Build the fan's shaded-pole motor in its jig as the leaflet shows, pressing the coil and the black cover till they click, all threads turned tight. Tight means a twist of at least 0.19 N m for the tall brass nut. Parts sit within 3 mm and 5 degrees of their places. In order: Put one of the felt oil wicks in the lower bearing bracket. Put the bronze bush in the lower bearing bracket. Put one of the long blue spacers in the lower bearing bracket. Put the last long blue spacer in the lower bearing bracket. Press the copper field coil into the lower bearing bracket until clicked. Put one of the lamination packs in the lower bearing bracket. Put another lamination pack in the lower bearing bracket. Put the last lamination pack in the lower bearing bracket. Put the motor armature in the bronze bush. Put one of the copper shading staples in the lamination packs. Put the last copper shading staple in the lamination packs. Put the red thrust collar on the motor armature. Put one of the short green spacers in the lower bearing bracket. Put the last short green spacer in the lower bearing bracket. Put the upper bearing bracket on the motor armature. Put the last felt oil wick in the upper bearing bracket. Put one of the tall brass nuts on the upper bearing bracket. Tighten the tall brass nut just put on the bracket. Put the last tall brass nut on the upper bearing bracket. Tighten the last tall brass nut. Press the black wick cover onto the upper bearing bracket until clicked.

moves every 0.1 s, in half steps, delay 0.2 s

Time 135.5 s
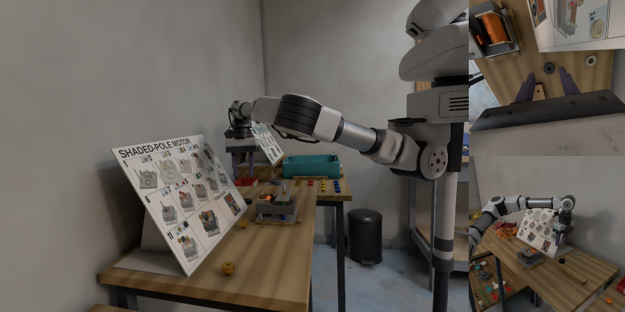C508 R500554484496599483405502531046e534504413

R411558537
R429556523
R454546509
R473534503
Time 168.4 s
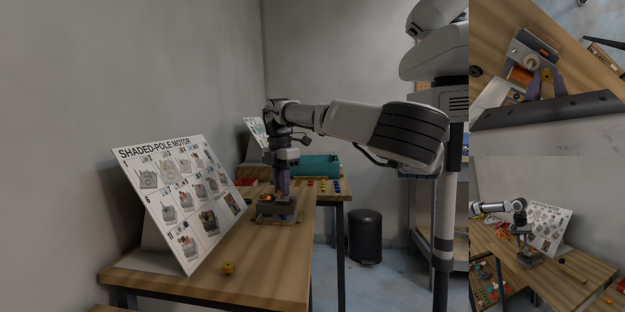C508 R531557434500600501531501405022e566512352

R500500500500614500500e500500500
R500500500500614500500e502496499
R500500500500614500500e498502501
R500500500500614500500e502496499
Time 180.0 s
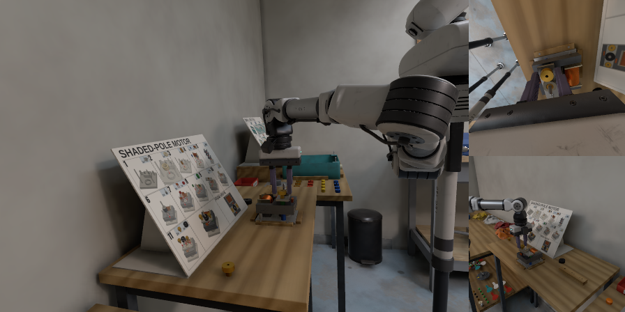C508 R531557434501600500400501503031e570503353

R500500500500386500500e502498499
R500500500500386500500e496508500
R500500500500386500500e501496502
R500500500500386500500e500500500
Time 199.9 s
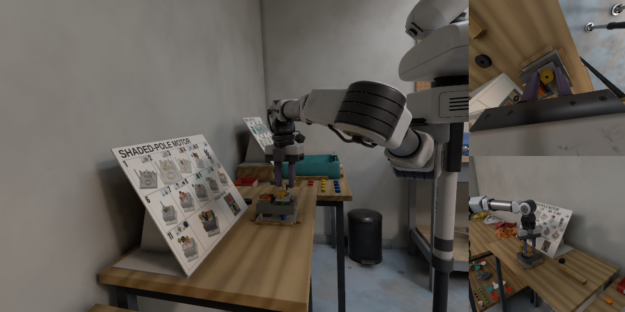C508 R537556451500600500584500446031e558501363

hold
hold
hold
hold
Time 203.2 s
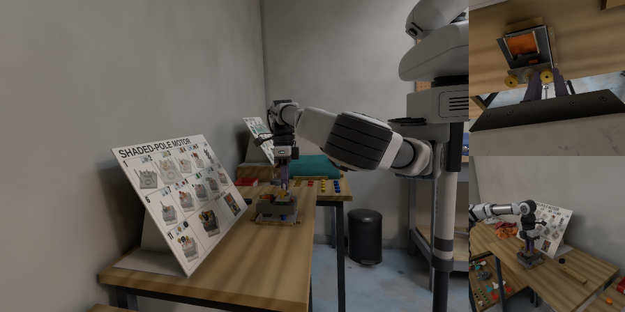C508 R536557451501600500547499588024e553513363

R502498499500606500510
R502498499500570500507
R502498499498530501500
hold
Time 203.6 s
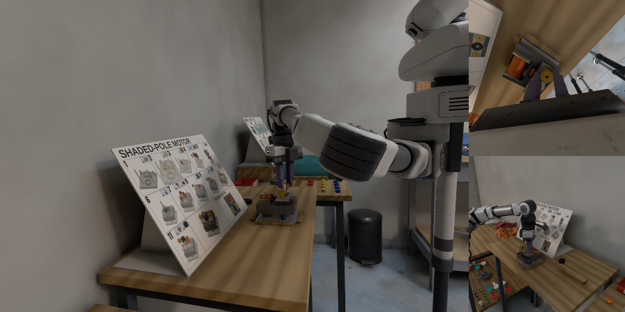C508 R537557451500600501594499534023e549522365

R500500500500500500500
hold
hold
hold
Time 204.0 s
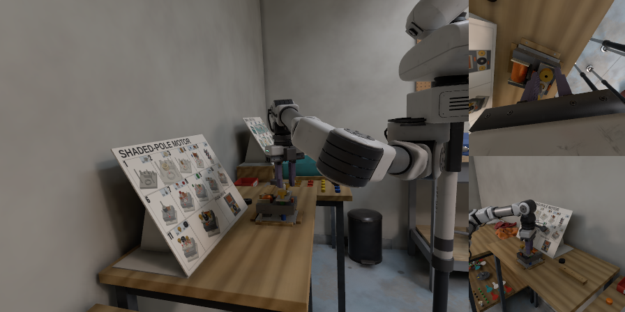C508 R537556451500600500596500528030e549522365

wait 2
R500500500500458500500e508476499
R500500500500414500500
R500500500500388500500
R500500500500388500500
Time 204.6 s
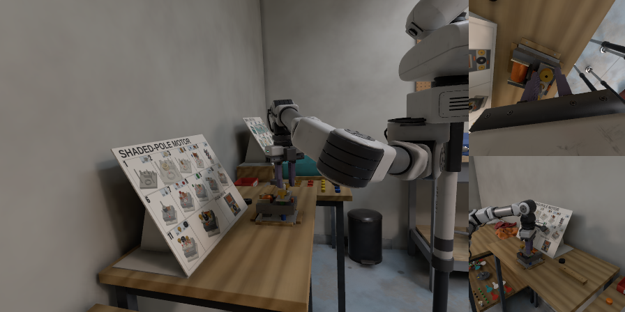C508 R537556451500600500585500553030e550518364

R498500501500388500500
R500500500502388499500e524448496
R500500500502388499500
R500500500500388500500e516466497
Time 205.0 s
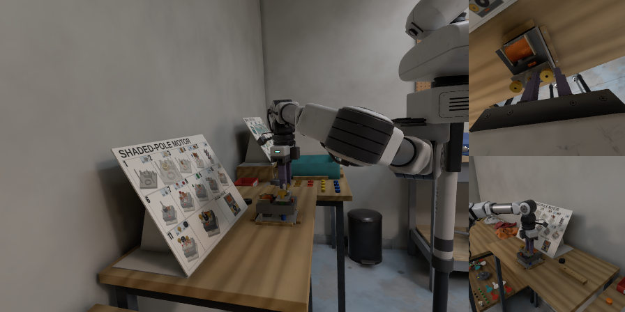C508 R537556451500600500533500594030e554508363

R500500500500388500500e509482500
R500500500501388502500e504496498
R500500500501386502500e504494498
R500500500500386500500e500498500
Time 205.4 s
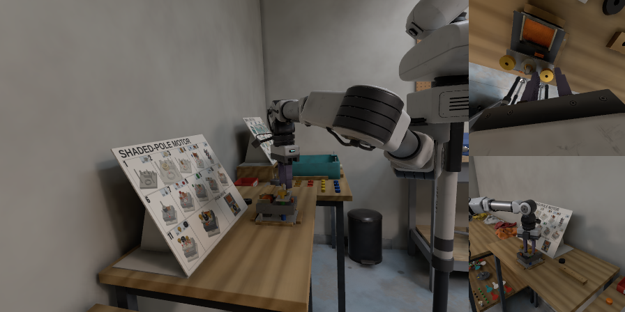C508 R537557451501600500458500591030e557503363

R500500500500388500500e502496499
R500500500500388500500e496508500
R500500500501388502500e502498499
R500500500503388501500e501504497
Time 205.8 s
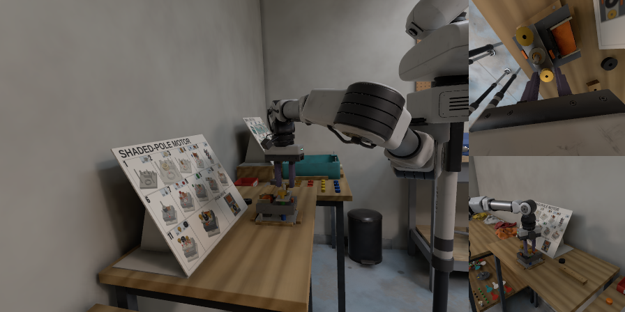C508 R537556451500600500407501536030e557503364

R500500500500388500500e501500497
R500500500502386499500e496510500
R500500500500386500500e501496502
R500500500500388500500e501500497
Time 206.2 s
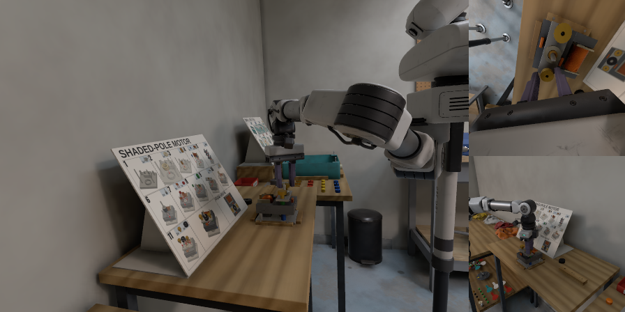C508 R537556451501600500408501460030e557503363

R500500500500388500500e504492500
R500500500500388500500e500500500
R500500500500386500500e497504499
R500500500501388502500e499502498
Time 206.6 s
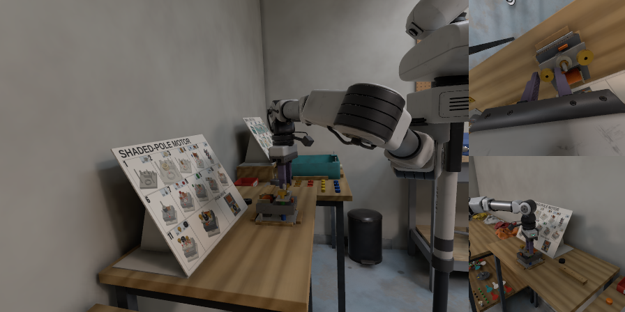C508 R537556451501600500471500404030e557502363

R500500500501388502500e500500500
R500500500500388500500e503496501
R500500500500386500500e496508500
R500500500500394500500e500498500
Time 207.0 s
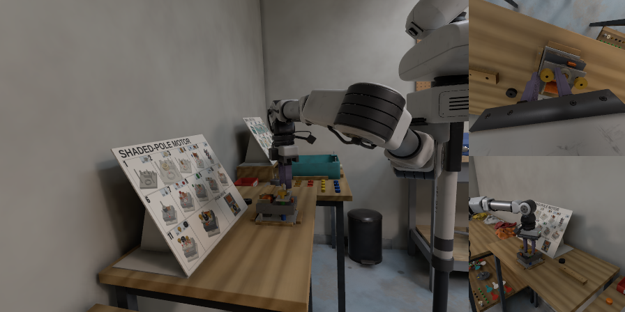C508 R537556451500600500546500411030e557503363

R500500500500430500500
R500500500500470500500
hold
R500500500500500500484
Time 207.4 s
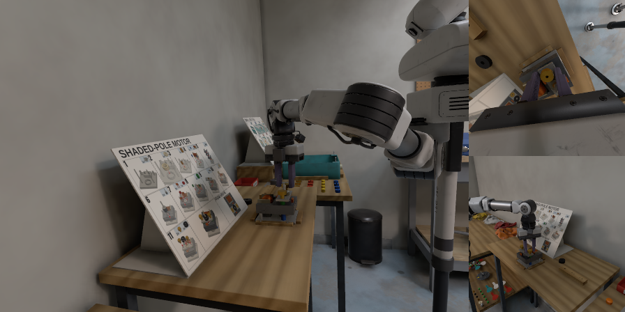C508 R537556451500600500583500445030e557502363

hold
hold
hold
R500500500500508500500
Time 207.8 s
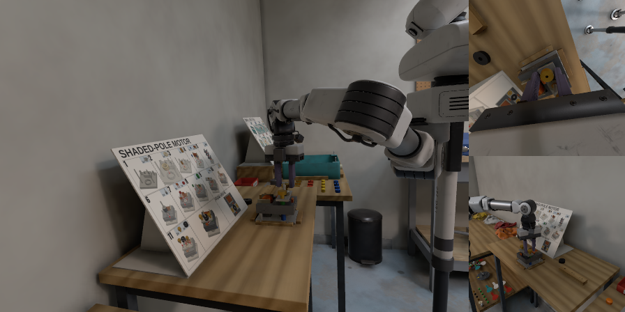C508 R537556451500600500584500445024e557502363

R500500500500544500500
R500500500500584500500
R500500500500608500500e476556500
R500500500500612500500
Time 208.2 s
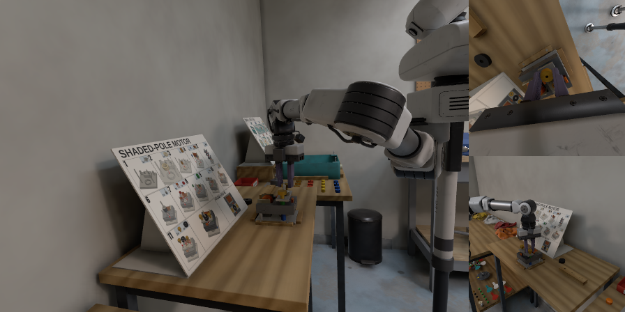C508 R537556451500600500565500424022e556505363

R500500500500612500500e486534502
R500500500500612500500e496512500
R500500500500612500500e502498499
R500500500499614498500e498502501
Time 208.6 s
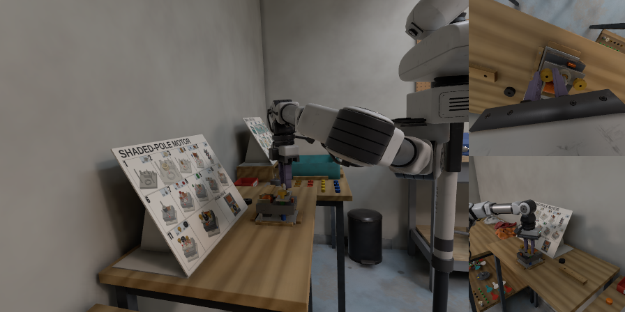C508 R537556451500600500494500400022e553513363

R500500500497614499500e499494503
R500500500498614501500e499498503
R500500500500612500500e503494501
R500500500500612500500e500502500
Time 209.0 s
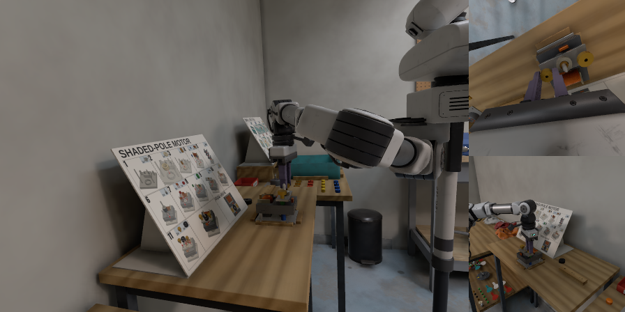C508 R537556451501600500426501433022e553512363

R500500500498614501500e501494502
R500500500498614501500e496504502
R500500500500614500500e501496502
R500500500500612500500e499500503
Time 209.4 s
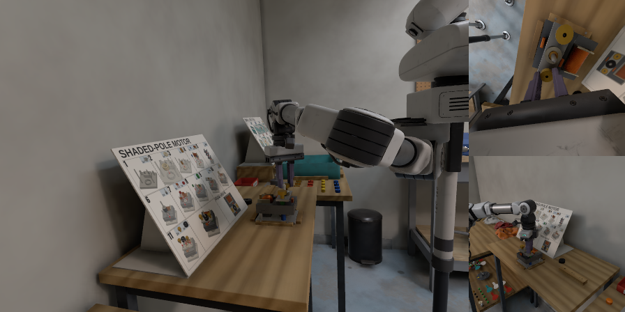C508 R537556451501600500400501494022e553512363

R501500502500612500500e503492501
R500500500500614500500e500502500
R500500500498614501500e495510502
R500500500498614501500e496504502
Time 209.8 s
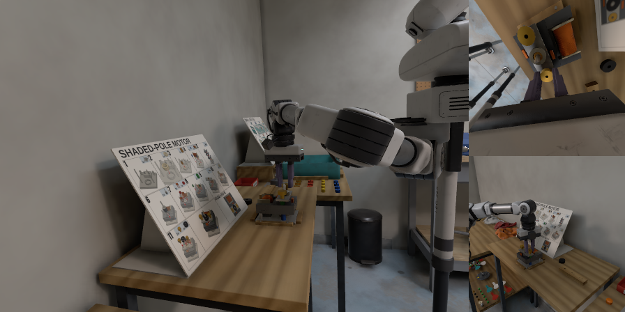C508 R537557451501600500431500573022e553512363

R500500500500612500500e497504503
R500500500500612500500e503494501
R500500500498614501500e499500503
R500500500498614501500e501494502
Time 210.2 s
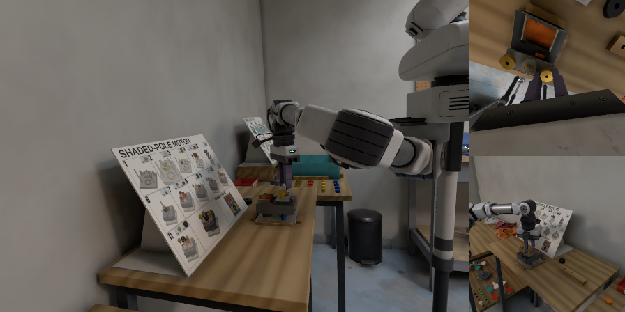C508 R537557451500600500492500600022e552513363

R500500500498614501500e495510502
R500500500498612501500
R500500500498612501500
R500500500498606501510
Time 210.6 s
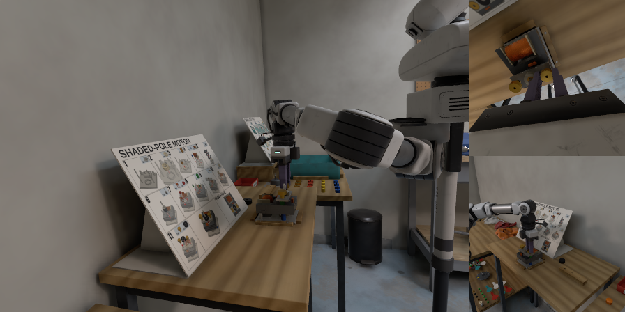C508 R537557451500600501564499577022e552516364

R500498500498570501509
R500498500498530501500
hold
R500502500500500500500
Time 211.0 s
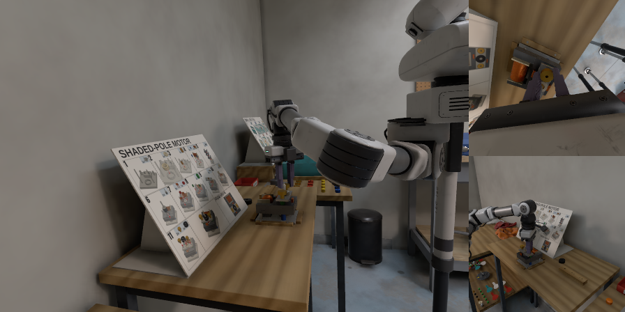C508 R537556451500600500596500527032e549522365

hold
hold
hold
hold
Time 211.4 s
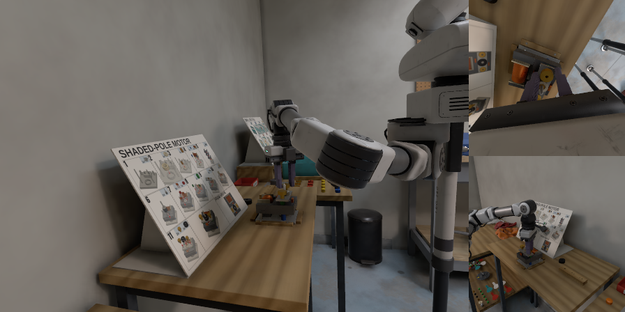C508 R537557451500600500596500527031e549522365

hold
R500498500500456500500
R500498500500414500500e515460494
R500500500500390500500
R502500499500388500500
R500500500502386499500
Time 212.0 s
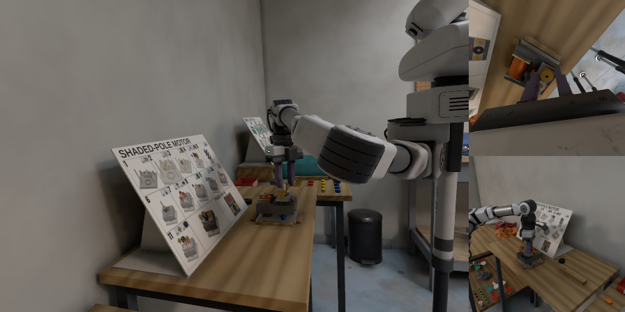C508 R537556451500600500580500560031e551516364

R500500500502386499500e526446495
R500500500500388500500
R500500500500388500500e522452499
R500500500501388502500e508484499
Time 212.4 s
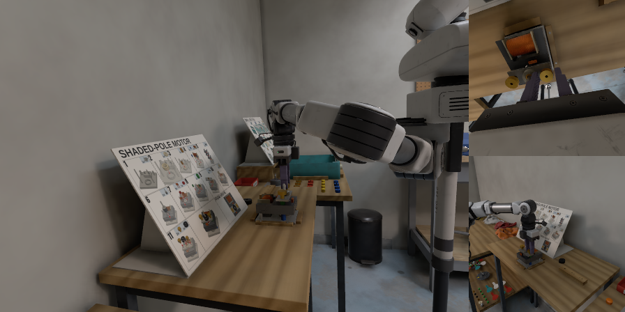C508 R537556451501600500506500600031e556506363

R500500500501388502500e505492498
R500500500500388500500e500502500
R500500500502386499500e498504501
R500500500502386499500e499504498
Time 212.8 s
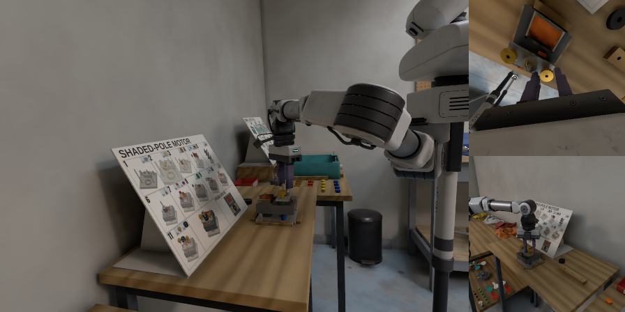C508 R537557451500600500442500582031e557502364

R500500500500386500500e499500498
R500500500500388500500e503496501
R500500500501388502500e497508499
R500500500501388502500e502498499
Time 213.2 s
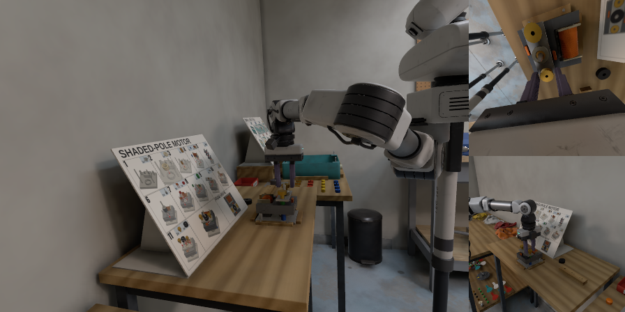C508 R537556451501600500402501517031e557503363

R500500500500386500500e497504499
R500500500500386500500e504490500
R500500500500386500500e498502501
R500500500500388500500e502496499
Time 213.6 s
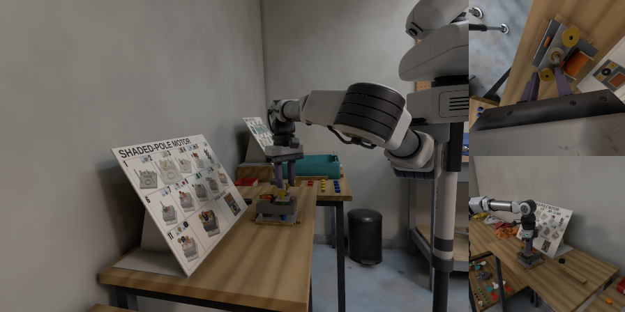C508 R537556451501600500418500443031e557503363

R500500500502388499500e497508499
R500500500501388502500e504496498
R500500500501386502500e500500500
R500500500500386500500e498504501
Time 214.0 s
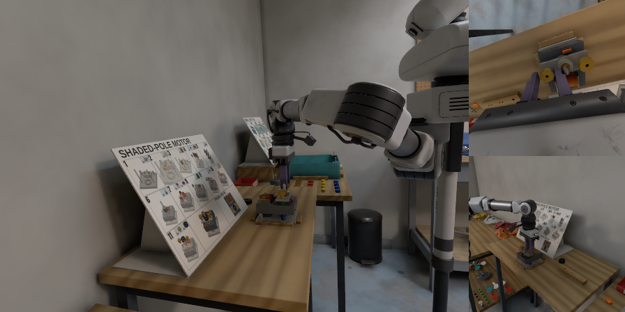C508 R537556451501600500480500402031e557503363

R500500500502386499500e498504501
R500500500500388500500e500500500
R500500500500394500500e501496502
R500500500500430500500
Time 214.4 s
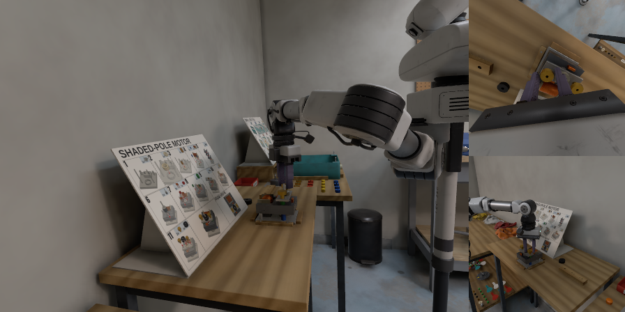C508 R537556451501600500555500416031e557503363

R500500500500470500500
hold
R500500500500500500483
hold
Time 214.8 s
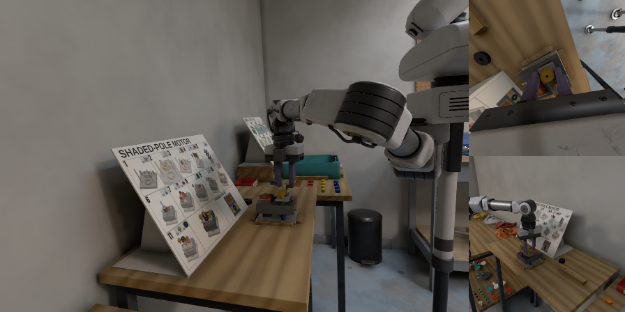C508 R537556451500600500584500445031e557502363

R500500500
hold
hold
hold
R500500500500508500500
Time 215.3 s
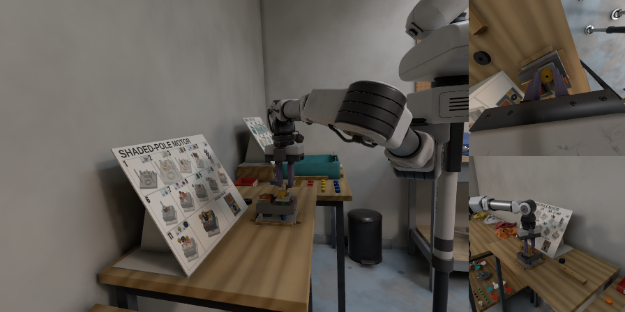C508 R537556451500600500584500445023e557502363

R500500500500544500500
R500500500500584500500e478544501
R500500500500608500500
R500500500499612498500
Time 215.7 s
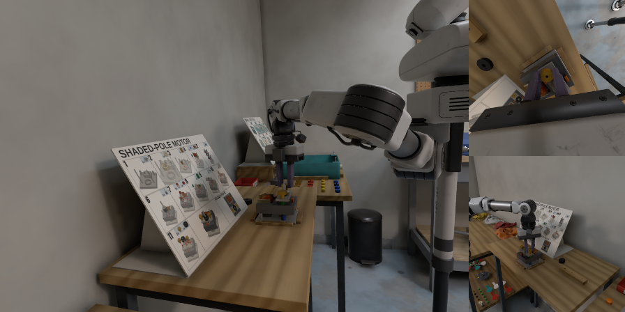C508 R537556451500600500558500418023e556506363

R500500500500612500500e490522502
R500500500500612500500e495512502
R500500500500612500500e504494498
R500500500500614500500e497506503
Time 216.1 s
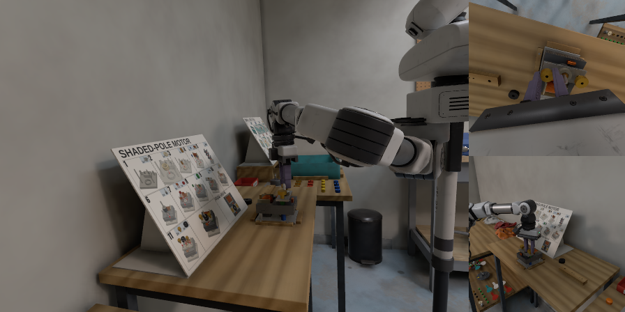C508 R537556451500600500494500400023e553512363

R500500500500614500500e503494501
R500500500500614500500
R500500500498612501500e498500501
R500500500498612501500e498502501
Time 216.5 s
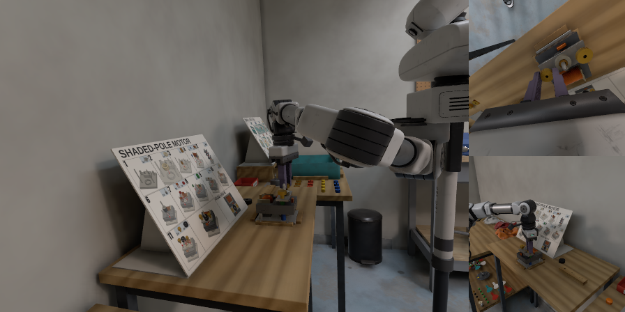C508 R537556451501600500426501433023e553513363

R500500500500612500500e504490500
R500500500500614500500e500502500
R501500502500614500500e502496499
R501500502500614500500e498502501
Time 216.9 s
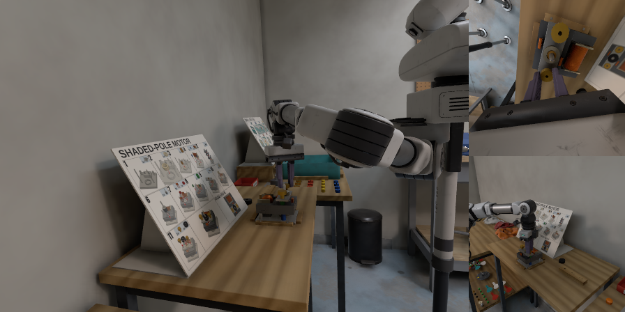C508 R537557451500600500400500503023e553513363

R501500502500612500500e501496502
R500500500500614500500e500502500
R500500500500614500500e503496501
R500500500500614500500e499502503
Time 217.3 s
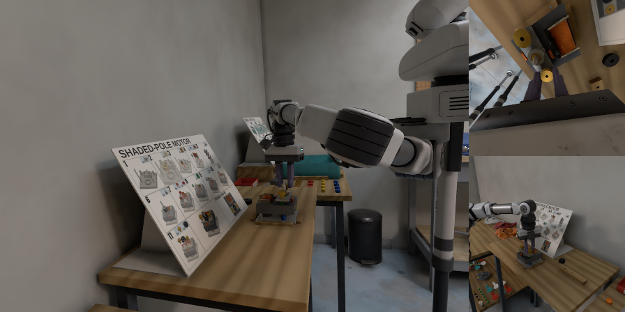C508 R537557451500600500431500573022e553512363

R500500500498612501500e501494502
R500500500498612501500e497500503
R500500500498612501500e501496502
R500500500497614499500e497500503
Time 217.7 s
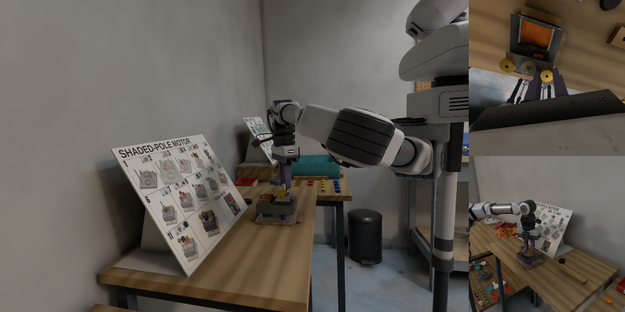C508 R537557451500600500501500600022e553512363

R500500500497614499500
R500500500498614501500
R500498500500612500500
R500498500500606500510e484542507
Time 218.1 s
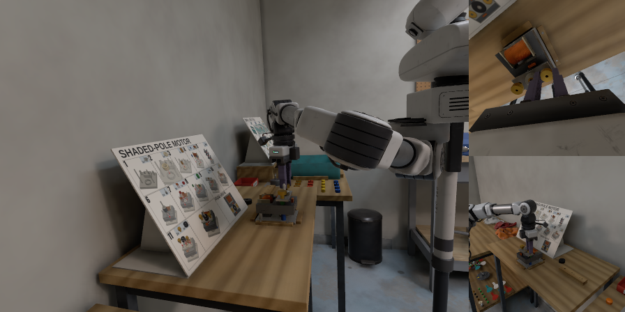C508 R537557451501600500571500570022e551516364

R500498500500570500509
R500498500500530500500
hold
hold
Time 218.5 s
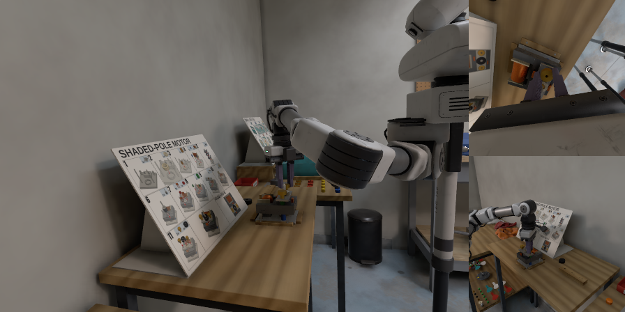C508 R537557451501600500596499527029e549522365

hold
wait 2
R500500500500458500500
R500500500500414500500e524440490
R500500500500388500500e536410488
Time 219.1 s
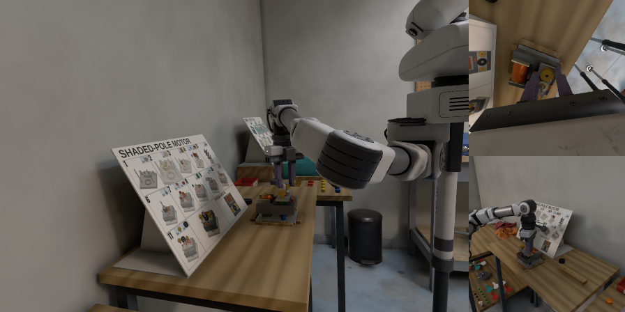C508 R537556451501600500594499535031e549521365

R502500499500388500500
R500500500500388500500e522454495
R500502500501388502500
R500500500501386502500e517466499
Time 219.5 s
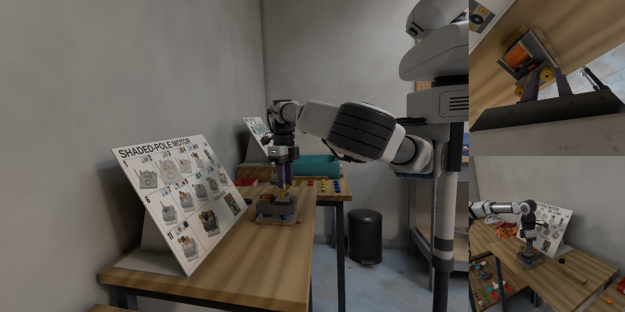C508 R537556451501600500544500590031e555507363

R500500500500386500500e511478500
R500500500502388499500e500500500
R500500500502388499500e502498499
R500500500501388502500e501500497
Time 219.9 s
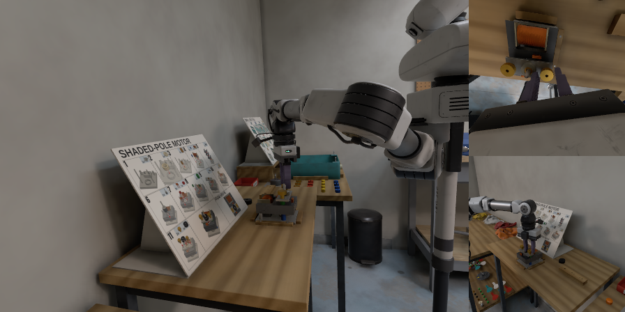C508 R537556451500600500477501597031e557503363

R500500500500386500500e497506499
R501500502502386499500e498504501
R500500500500386500500e500500500
R500500500500388500500e503494501
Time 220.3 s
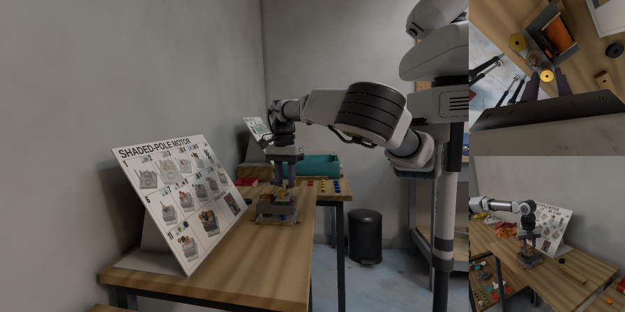C508 R537557451501600500411501545031e557503363

R500500500501388502500e497508499
R500500500501388502500e502496499
R500500500500388500500e497504499
R500500500500386500500e500498500
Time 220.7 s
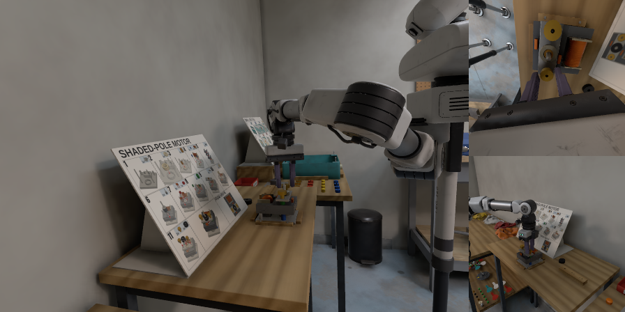C508 R537556451500600500402500479031e557503363

R500500500500386500500e497508499
R500500500500386500500e504496498
R500500500501388502500e500500500
R500500500501388502500e504492498
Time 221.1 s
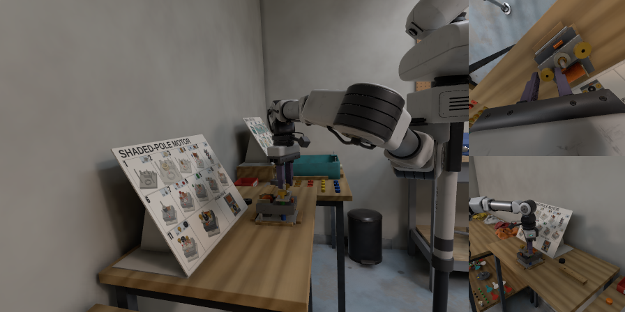C508 R537557451501600500445500417031e557503363

R500500500500388500500e500498500
R500500500500386500500e497504499
R500500500502386499500e500504500
R500500500500386500500e498502501
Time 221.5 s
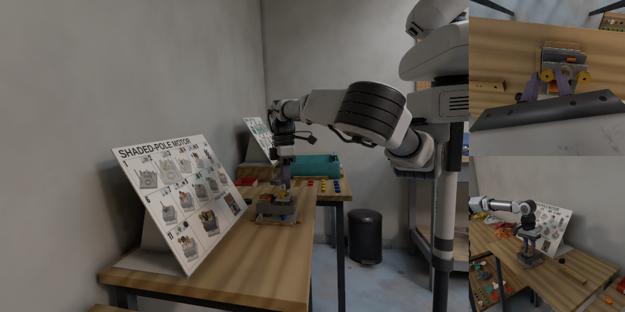C508 R537556451501600500528500404031e557503363

R500500500500394500500e502498499
R500500500500430500500
hold
hold
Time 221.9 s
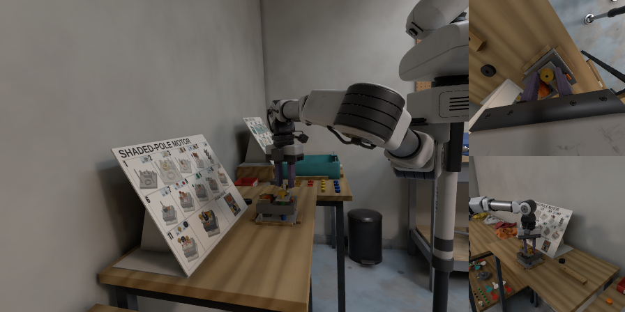C508 R537557451501600500582499443031e557502363

R501500502500500500483
hold
hold
hold
